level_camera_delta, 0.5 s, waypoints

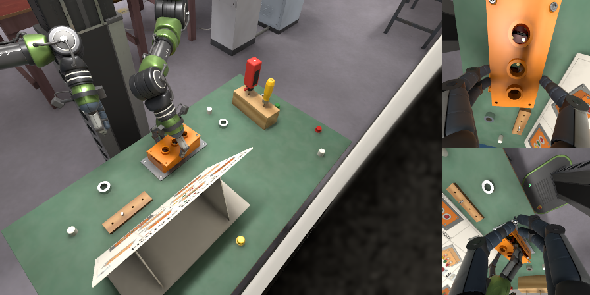R -317 590 508, 9 99 -9, -38 12 92, 3, tips 0 -10 145, 12 10 146, -12 9 145. L -127 678 519, -8 100 6, 80 10 -59, 79, tips 0 48 145, 12 -48 147, -12 -49 147. Base. Camera 1604, 5 79 61, 100 -6 0

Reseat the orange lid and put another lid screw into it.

R499500499500500500498t500501500i500497499m500500500 L494500509500513500486t500488500i500511500m500511500 B500500500
